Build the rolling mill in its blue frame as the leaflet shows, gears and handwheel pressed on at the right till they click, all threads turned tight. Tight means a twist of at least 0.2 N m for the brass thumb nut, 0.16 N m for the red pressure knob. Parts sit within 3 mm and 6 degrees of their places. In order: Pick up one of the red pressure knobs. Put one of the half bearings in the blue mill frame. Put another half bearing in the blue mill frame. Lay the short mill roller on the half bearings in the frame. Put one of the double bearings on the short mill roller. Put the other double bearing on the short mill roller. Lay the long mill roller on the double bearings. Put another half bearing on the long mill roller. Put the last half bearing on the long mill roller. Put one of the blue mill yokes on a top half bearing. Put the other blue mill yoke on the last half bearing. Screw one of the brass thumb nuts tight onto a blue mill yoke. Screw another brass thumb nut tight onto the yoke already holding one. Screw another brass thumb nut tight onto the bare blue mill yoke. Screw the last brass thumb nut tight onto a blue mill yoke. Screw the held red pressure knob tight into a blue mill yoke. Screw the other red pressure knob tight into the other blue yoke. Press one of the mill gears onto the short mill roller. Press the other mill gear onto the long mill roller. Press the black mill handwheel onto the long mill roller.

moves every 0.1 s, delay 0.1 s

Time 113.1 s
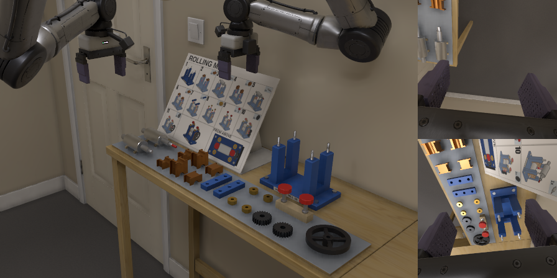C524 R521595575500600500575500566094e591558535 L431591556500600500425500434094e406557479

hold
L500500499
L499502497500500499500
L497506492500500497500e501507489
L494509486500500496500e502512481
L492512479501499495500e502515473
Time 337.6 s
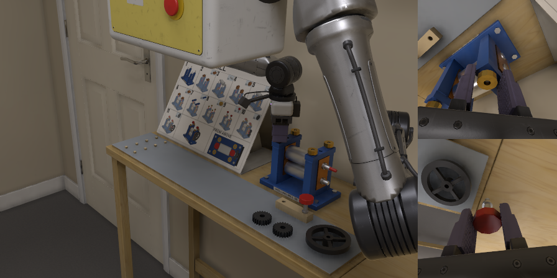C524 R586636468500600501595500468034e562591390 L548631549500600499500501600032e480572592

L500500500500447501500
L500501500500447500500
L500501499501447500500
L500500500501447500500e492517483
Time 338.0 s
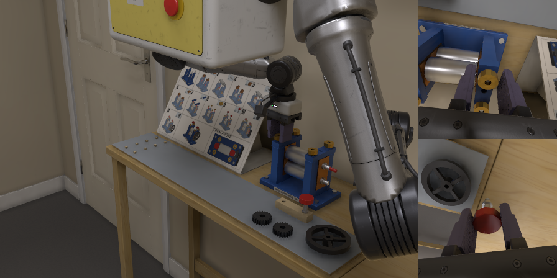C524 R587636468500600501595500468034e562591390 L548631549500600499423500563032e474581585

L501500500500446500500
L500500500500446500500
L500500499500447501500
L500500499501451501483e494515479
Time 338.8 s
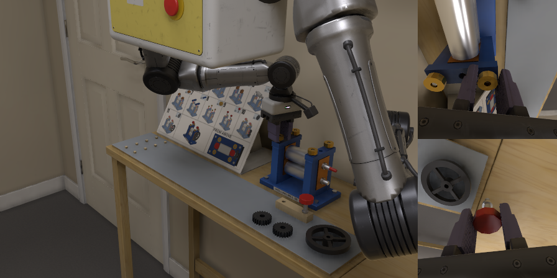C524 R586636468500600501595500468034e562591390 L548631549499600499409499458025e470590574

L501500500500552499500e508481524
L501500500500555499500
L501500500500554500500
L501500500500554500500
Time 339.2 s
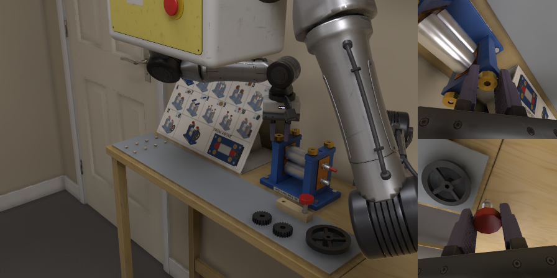C524 R586636468500600501595500468034e562591390 L548631549500600499402500521024e473584581

L501500500500554499500
L501500500499554499500e511480519
L502500500499555499500
L502500500499554499500
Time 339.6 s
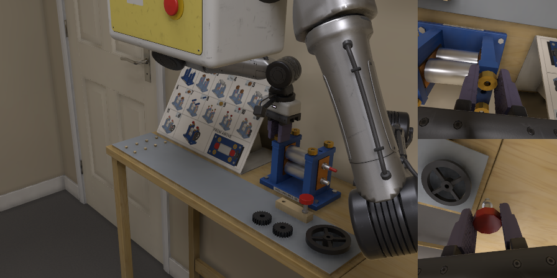C524 R586637468500600501595500468034e562591390 L547631549499600499445500584024e477577588

L502500500500554499500
L502500500500554499500
L502500500500554499500
L502500500499554499500e513480511
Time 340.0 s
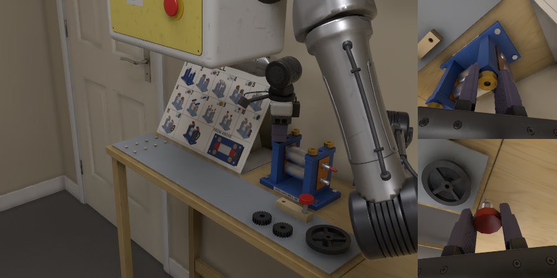C524 R586636468500600501595500468034e562591390 L547631549499600499521501598024e481570594

L502500499499554499500
L501500499500554499500
L501500499500554499500
L501500499500555500500
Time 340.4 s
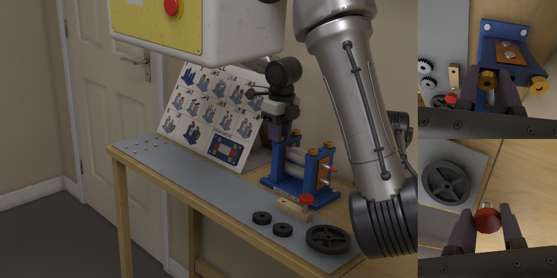C524 R586636468500600501595500468034e562591390 L548631549500600499589501546024e487560599

L501500499500554500500
L501500499499554500500e515480505
L501500499499554499500
L501500499499550499500
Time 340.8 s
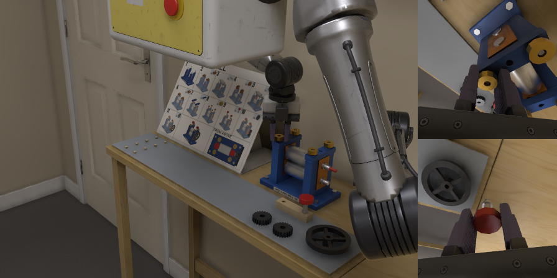C524 R586636468500600501595500468034e562591390 L548631549499600499595500469024e493552601

L501500499500532499500
L501500499500512500500
hold
hold
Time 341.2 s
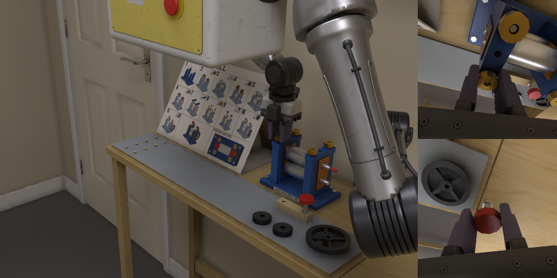C524 R586636468500600501595500468034e562591390 L548631549499600499577500436024e495550601

L501500499500500500510
L501500499500496500508
L501500499500478500500
L501500499500458500500
L499500500500448500500
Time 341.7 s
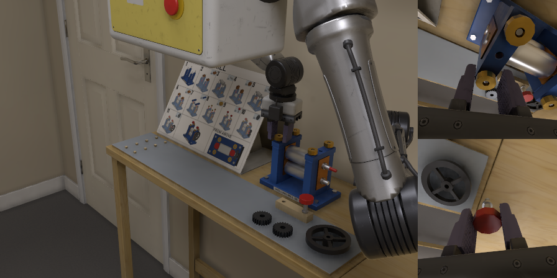C524 R587636468500600501595500468034e562591390 L548631549500600499588500453033e494551601

L499500501500446500500e487516497
L500500501500446501500
L501500500500446501500
L500501500501446501500
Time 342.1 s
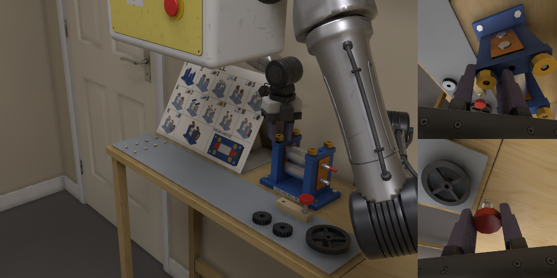C524 R587636468500600501595500468034e562591390 L548631549500600499592501539032e487560599

L499501500501447500500
L500500500501447500500
L500500500500447500500e489515492
L500500500500447500500
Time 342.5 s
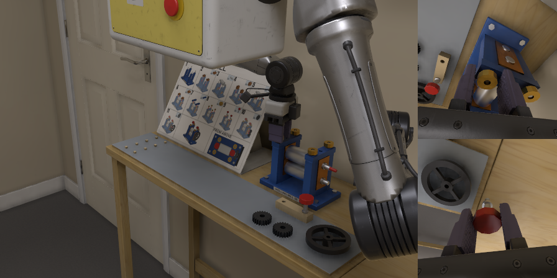C524 R586636468500600501595500468034e562591390 L548631549500600499547501588032e483566596

L500500500500446500500
L500500500500447501500
L500500500500447501500
L500500500500446500500e490516487
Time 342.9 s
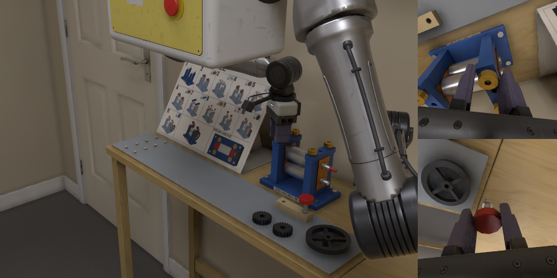C524 R586636468500600501595500468034e562591390 L548631549499600499471501596032e479573591

L500501499501447500500
L500500500501447500500
L500500500500447501500
L500500500500447501500
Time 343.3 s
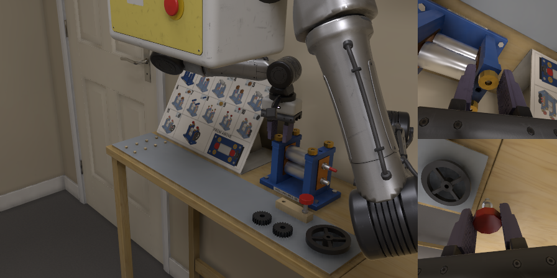C524 R587636468500600501595500468034e562591390 L548631549499600499408500538032e473583583

L500501500500446500500e492517481
L500500499501447500500
L500500500501451500483
L500500500500468500500
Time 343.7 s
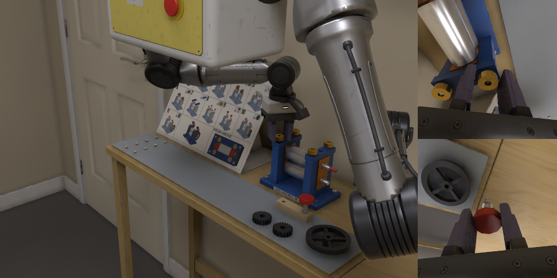C524 R586636468500600501595500468034e562591390 L548631549500600499407499463032e470590574

L500501500500491500500
L501500501500520500500
L500500500500542500500e507484521
L500499501500552499500
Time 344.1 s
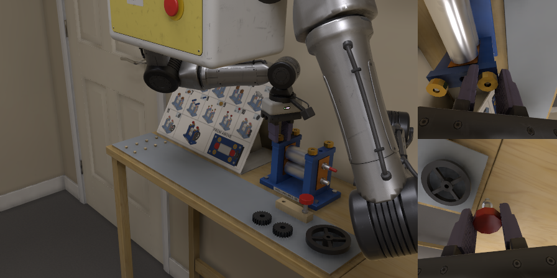C524 R586636468500600501595500468034e562591390 L548631549499600499404499473025e470590574

L501499501500554499500
L501499501500554499500
L501499501500554499500e510480521
L502499501500554499500
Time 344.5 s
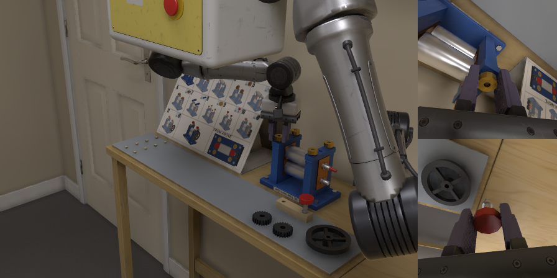C524 R586637468500600501595500468034e562591390 L547631549499600499418500557024e475581585

L502499501500554499500
L502499501500554499500
L502499501499554499500
L503499500499554499500e512480514
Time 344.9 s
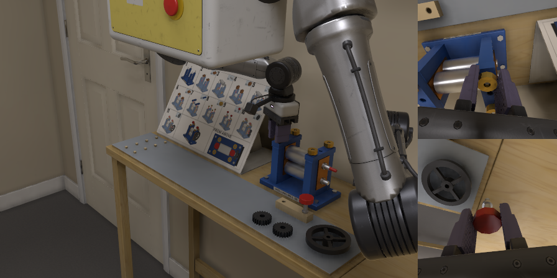C524 R586637468500600501595500468034e562591390 L547631549499600500472500596024e478575590

L503499500499554499500
L503499500499555499500
L503499499499554499500
L502499499499554499500
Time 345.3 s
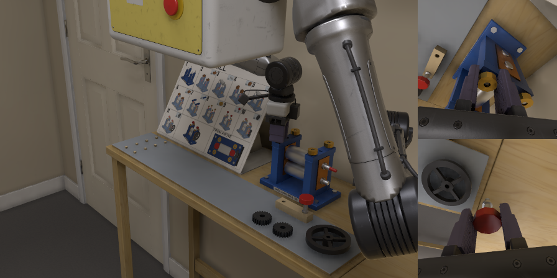C524 R586637468500600501595500468034e562591390 L547631550499600500557501582024e484566596

L502499499499554499500e514481509
L502499498499554499500
L502499498499554499500
L502499498499555499500
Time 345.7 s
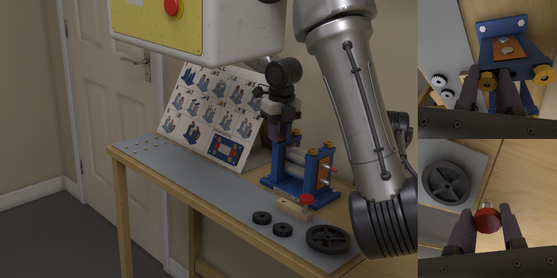C524 R586636468500600501595500468034e562591390 L548632550499600500598501519024e489558599

L501499498499555500500
L501499498499554500500
L501499498499551500500e514481504
L500499498499532500500
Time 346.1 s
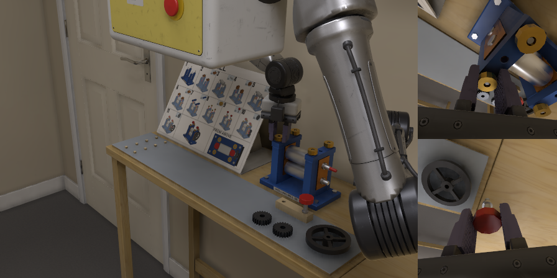C524 R586636468500600501595500468034e562591390 L548632550499600500588500452024e493553601

L500499498499512500500
hold
hold
L500499499499500500510
L500499499499496500509
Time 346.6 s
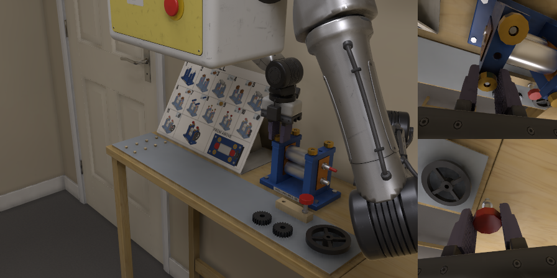C524 R587636468500600501595500468034e562591390 L548632550499600500577500436024e496550601

L500499499500478500500
L500499499500458500500
L499501499500448500500
L499501500500446500500
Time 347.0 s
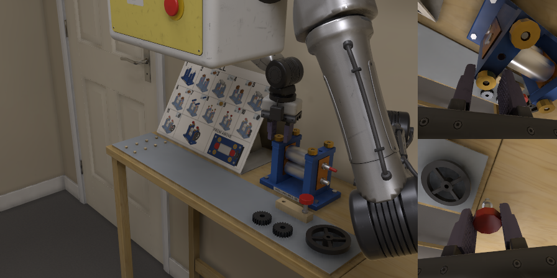C524 R587636468500600501595500468034e562591390 L548631549500600499592500462033e493553601

L500500500500446500500e488516495
L501500500500447501500
L501500500500447501500
L499500500500447500500
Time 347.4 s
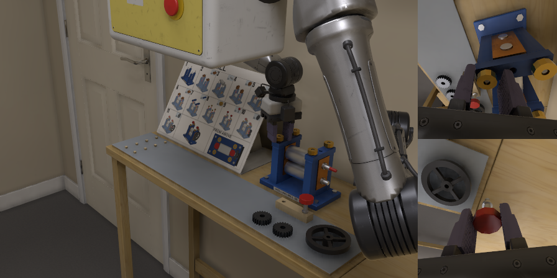C524 R587636468500600501595500468034e562591390 L548631549499600499588501547033e486562598

L499500500501447500500
L500500500501446501500e490516492
L501501500500446501500
L501500500500447500500
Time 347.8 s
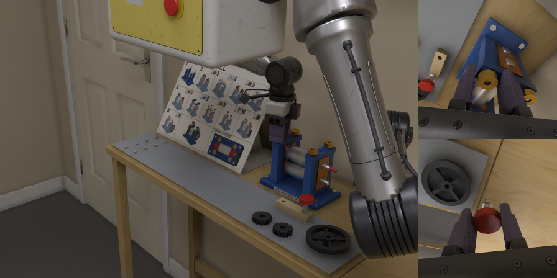C524 R586636468500600501595500468034e562591390 L548631549499600499529501596033e482569594

L499500500501447500500
L500500500501446500500
L500500500500447500500e490516487
L500500500500447500500
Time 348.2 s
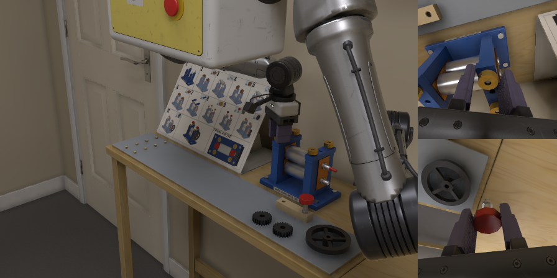C524 R586636468500600501595500468034e562591390 L548631549500600499461500592033e478575590

L500500500500447500500
L500501499500447501500
L500501500500447501500e492516482
L500500500501446500500
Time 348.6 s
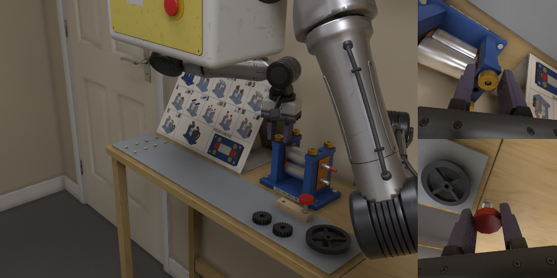C524 R586636468500600501595500468034e562591390 L548631549499600499408500538033e473583583

L500500500501446500500
L500500499500451500482
L500500500500469500500e497509488
L500500501501492500500
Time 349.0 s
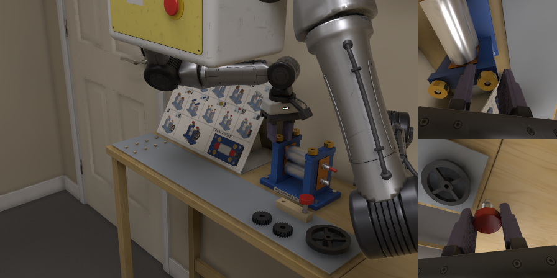C524 R586636468500600501595500468034e562591390 L548631549500600499409499457033e470591573

L500500501501521500500
L500500500500543500500
L501500500499554500500
L501500501499556500500e510480524
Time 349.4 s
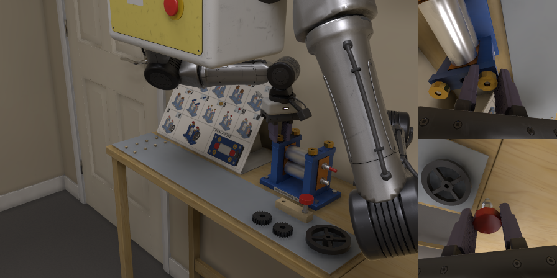C524 R586636468500600501595500468034e562591390 L548631549500600500401500483024e471588577

L501500501500557499500
L501500501500557499500
L501500500500556499500
L502500500500556499500e512480517
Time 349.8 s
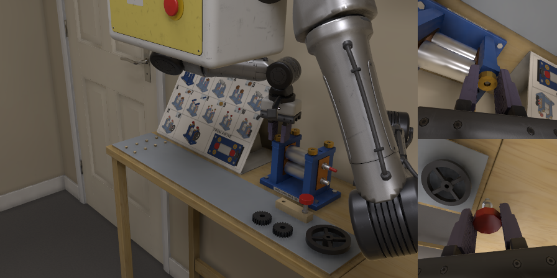C524 R586637468500600501595500468034e562591390 L547631549499600499427500569024e476578587

L502500500499557499500
L502500500499557499500
L502500500499556499500
L502500500499556499500
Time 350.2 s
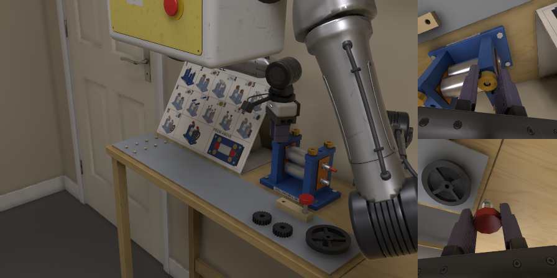C524 R586637468500600501595500468034e562591390 L547632549499600499500501600024e481570593

L502500500499556499500e514479512
L502500499500556499500
L502500499500557499500
L502500499499557499500
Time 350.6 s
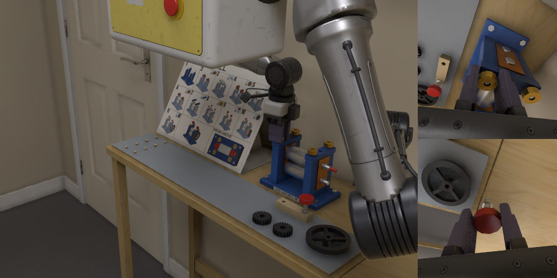C524 R586637468500600501595500468034e562591390 L548632549499600500566501575024e485564597

L501500499499557499500
L501500499500553499500
L501500500500535500500
L501499500500514500500
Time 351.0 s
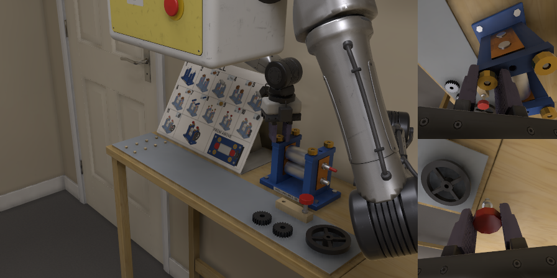C524 R586636468500600501595500468034e562591390 L548632549500600499600500499025e491556600

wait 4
L502499500
hold
hold
L502498500500519500500
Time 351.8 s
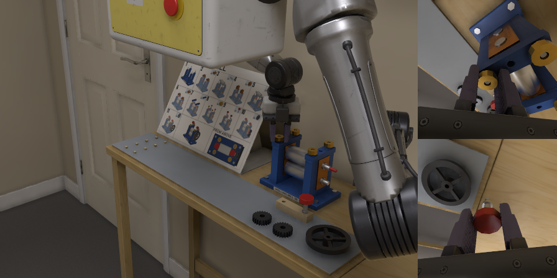C524 R586636468500600501595500468034e562591390 L548632549500600499600500493024e491556600

L502498500500536500510e511486503
L502499501500528500500
L502499501500511499500
L502499500500503499500
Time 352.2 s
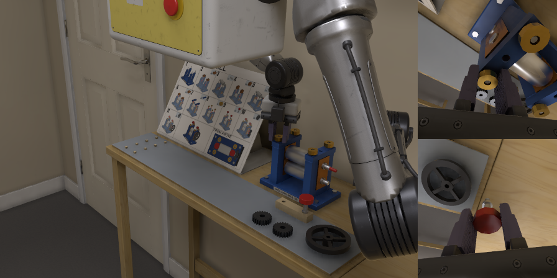C524 R586636468500600501595500468034e562591390 L548632549499600499593501462025e494553600

L500500500
hold
hold
hold
hold
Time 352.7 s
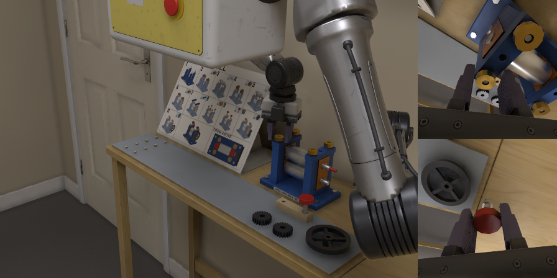C524 R587636468500600501595500468034e562591390 L548631549500600499592500460034e494552601

hold
L499501500
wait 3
R500488500 L500489500
R499477503 L497478502500499500500
